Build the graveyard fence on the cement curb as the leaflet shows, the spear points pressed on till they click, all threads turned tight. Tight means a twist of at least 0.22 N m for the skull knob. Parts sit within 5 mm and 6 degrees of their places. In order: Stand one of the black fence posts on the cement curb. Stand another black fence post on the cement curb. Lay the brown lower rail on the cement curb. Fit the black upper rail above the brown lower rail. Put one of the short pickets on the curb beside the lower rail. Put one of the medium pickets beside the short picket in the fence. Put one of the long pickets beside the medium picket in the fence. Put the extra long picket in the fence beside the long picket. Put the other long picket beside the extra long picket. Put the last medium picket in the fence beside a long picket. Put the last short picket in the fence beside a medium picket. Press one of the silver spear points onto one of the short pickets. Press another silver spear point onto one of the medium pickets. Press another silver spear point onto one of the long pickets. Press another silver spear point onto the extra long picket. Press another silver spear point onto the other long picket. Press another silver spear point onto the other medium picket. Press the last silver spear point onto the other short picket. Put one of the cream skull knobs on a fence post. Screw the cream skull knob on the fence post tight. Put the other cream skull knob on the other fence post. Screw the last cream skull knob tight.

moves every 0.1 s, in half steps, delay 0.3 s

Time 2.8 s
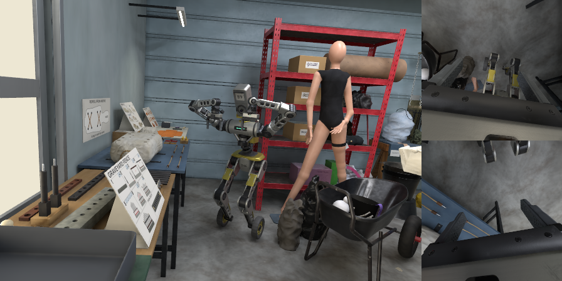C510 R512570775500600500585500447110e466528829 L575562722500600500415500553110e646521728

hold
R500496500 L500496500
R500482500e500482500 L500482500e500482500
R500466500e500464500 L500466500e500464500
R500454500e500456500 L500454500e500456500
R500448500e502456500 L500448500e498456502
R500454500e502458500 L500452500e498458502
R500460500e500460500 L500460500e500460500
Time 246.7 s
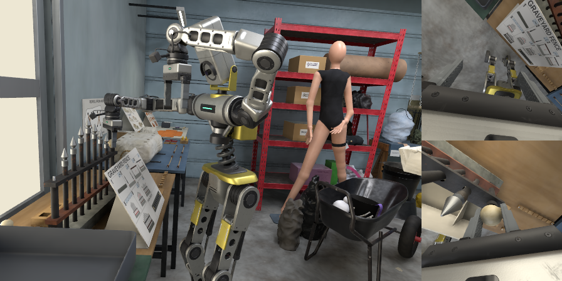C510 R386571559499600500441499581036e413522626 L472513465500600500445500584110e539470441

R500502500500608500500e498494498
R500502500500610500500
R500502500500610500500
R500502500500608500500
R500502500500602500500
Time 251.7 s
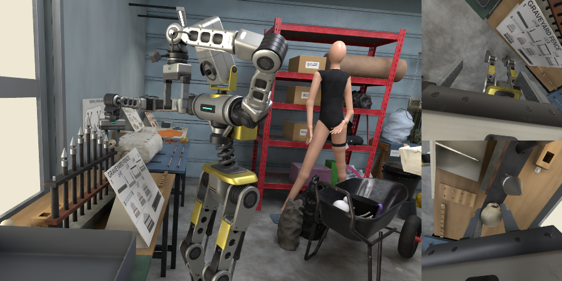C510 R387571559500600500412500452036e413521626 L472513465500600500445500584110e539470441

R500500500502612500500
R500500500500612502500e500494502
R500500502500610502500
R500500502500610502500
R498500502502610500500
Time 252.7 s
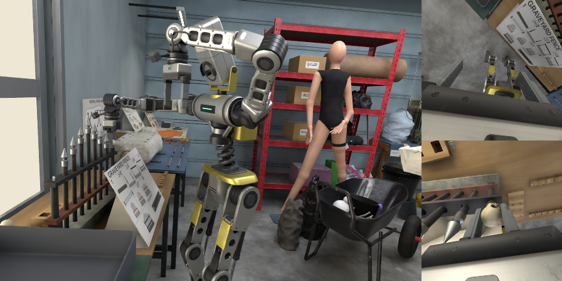C510 R386571559500600500503500600036e413522626 L472513465500600500445500584110e539470441

R502500500502610500500
R502500500502604500500
R500500500502570500500
R500500500502532498500
R500500500500510498500
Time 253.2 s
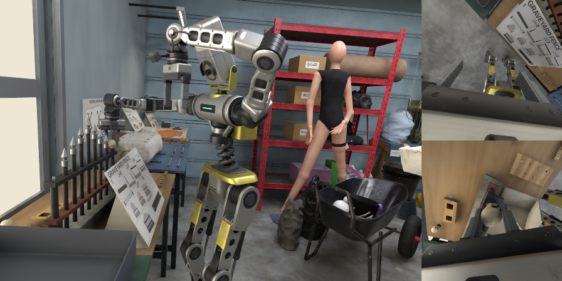C510 R386571559500600500588500548036e413522626 L472513465500600500445500584110e539470441

hold
hold
hold
hold
hold
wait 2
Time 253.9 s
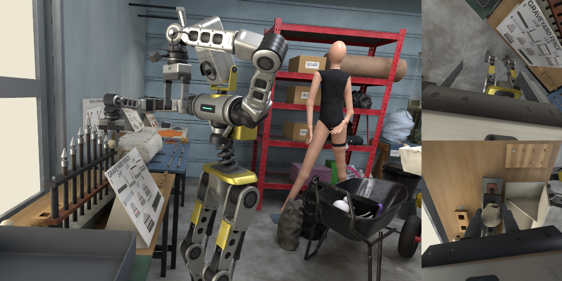C510 R386571559500600500597500526036e413523625 L472513465500600500445500584110e539470441

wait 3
R500500498500458500510
R500500498500414500500
R500500500502398498500e498494498
R500500500502396498500
R500500500500396500500
R500500500500396500500
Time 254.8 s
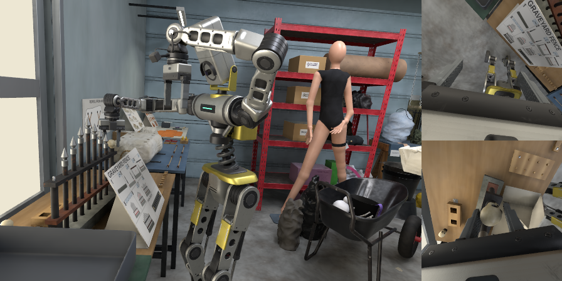C510 R386571559499600500584500555046e413523625 L472513465500600500445500584110e539470441

R500500502500396500500
R500500500500396500500
R500500500500396500500
R500500500500396500500e500494500
R500500500500398500500
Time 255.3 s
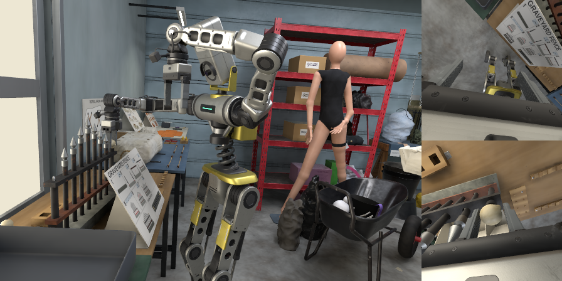C510 R386571559499600501500499600046e413522625 L472513465500600500445500584110e539470441

R500500500500398500500
R500500500500396500500
R500500500500396500500
R500500500502396500500
R500500500502396500500
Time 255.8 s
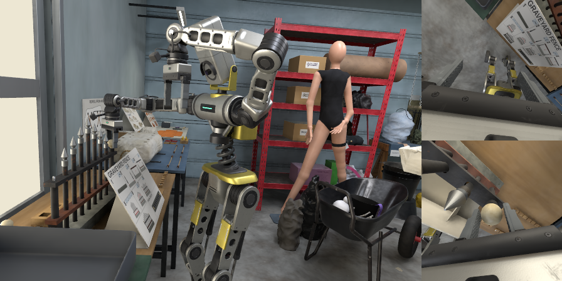C510 R386571559499600500417499555046e413522626 L472513465500600500445500584110e539470441

R500500500500396498500
R500500500500396498500e500492502
R500500500500398500500
R500500500500398500500
R500500500500396500500
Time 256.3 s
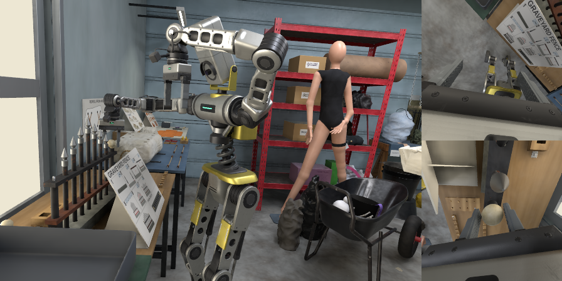C510 R386571559500600500408500460046e413522625 L472513465500600500445500584110e539470441

R500500500500396500500
R500500500500396500500
R500500500500396500500
R500500500502396500500
R500500500502406500484
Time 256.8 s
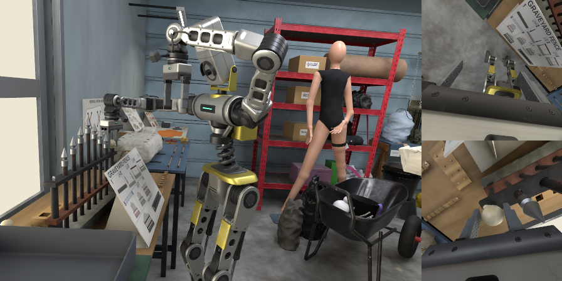C510 R386571559500600500482500402046e413521626 L472513465500600500445500584110e539470441

R500500500500446500500
R500500500500496500500
R500500500500548500500e500492502
R500500500500586500500
R500500500500600500500
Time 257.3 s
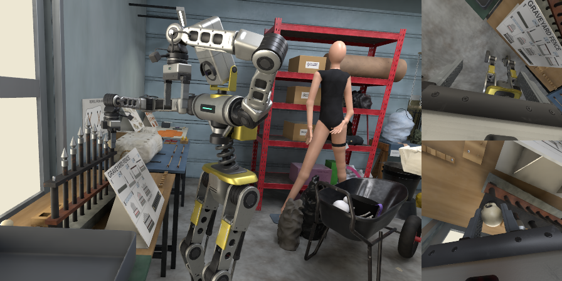C510 R386571559500600500560500420036e413522625 L472513465500600500445500584110e539470441

R500500500500602500490
R500500500500602500500
R500500500500602500500
R500500500500604500500
R500500500500604500500
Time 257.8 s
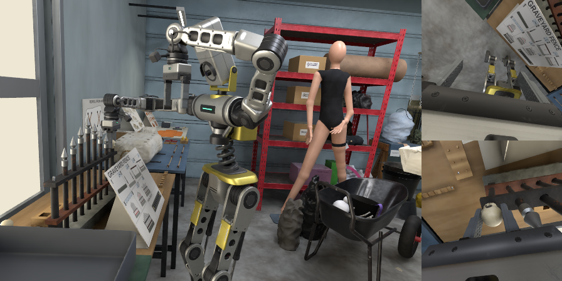C510 R386571559500600500492500400036e413521625 L472513465500600500445500584110e539471442

R500500500500602502500
R500500500500602502500e502496504
R500500502500602502500
R500500502500604502500
R500500500500604500500
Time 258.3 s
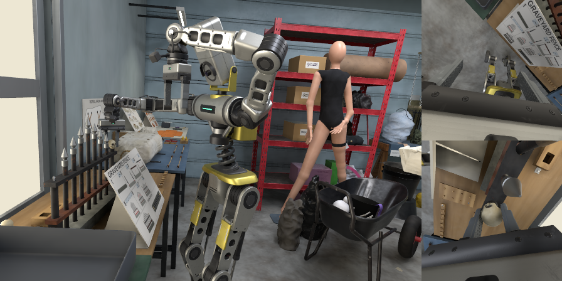C510 R386571559500600500413500451036e413522625 L472513465500600500445500584110e539471442

R498500500500602500500
R500500500500602502500
R500500500500602502500
R500500502500602500500e500498500
R500500502502604500500
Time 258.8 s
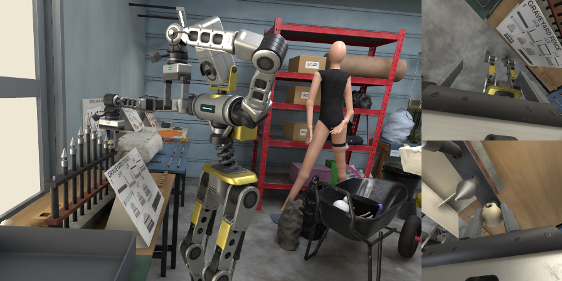C510 R386571559500600500411500545036e413522625 L472513465500600500445500584110e539470441

R500500500502604500500
R500500500502602500500
R500500502502602500500
R500502502502602500500e500494502
R500502502502602500500
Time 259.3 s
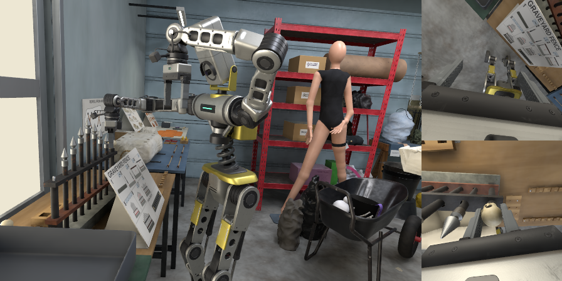C510 R386571559500600500487500599036e413522625 L472513465500600500445500584110e539470441

R500502500502604500500
R500502500502604500500
R502500500500596500500
R502500500500564500500
R500500500500530500500
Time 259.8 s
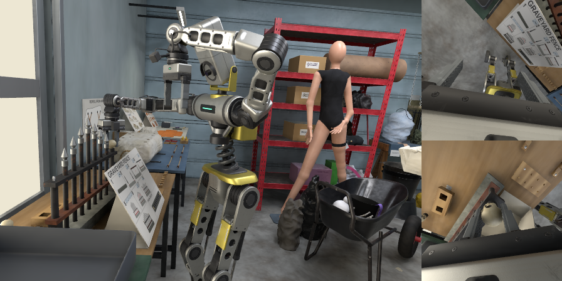C510 R386571559500600500575500566036e413522625 L472513465500600500445500584110e539470441

R500500500500512498500
hold
hold
R500500500500456500510
R500500500502412500509
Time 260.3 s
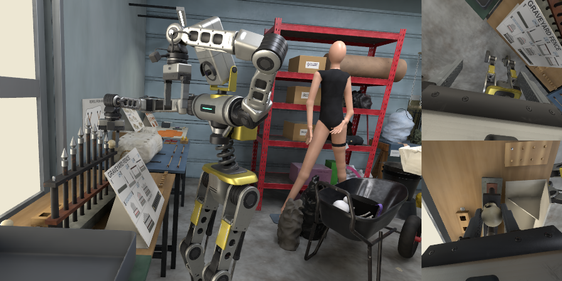C510 R386571559500600500598500521036e413523625 L472513465500600500445500584110e539470441

R500500500502398498500
R500500500500398498500
R500500500500398500500e500496500
R500500500500398500500
R500500500500396500500
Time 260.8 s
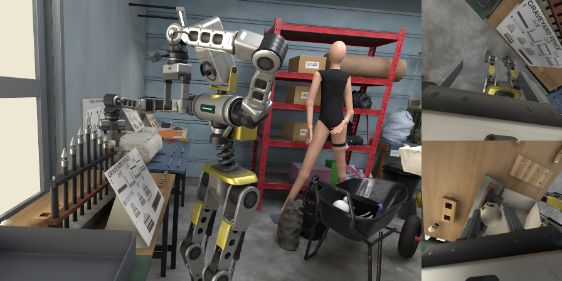C510 R386571559500600501575500566045e413523625 L472513465500600500445500584110e539470441

R500502500500396500500
R500500500500398500500
R500500500500398500500e500490502
R500500500500398500500
R500498500500398500500
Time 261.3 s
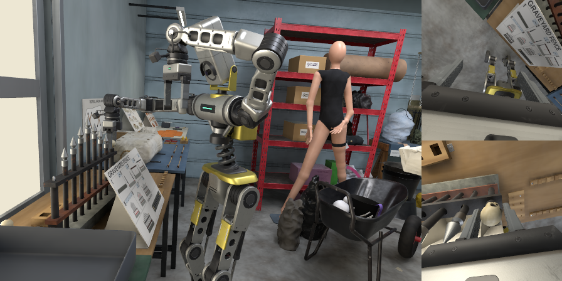C510 R386571559499600501486499599045e413523625 L472513465500600500445500584110e539470441

R500500500500396498500
R500500500500404498500
R500500498500440500500
hold
hold
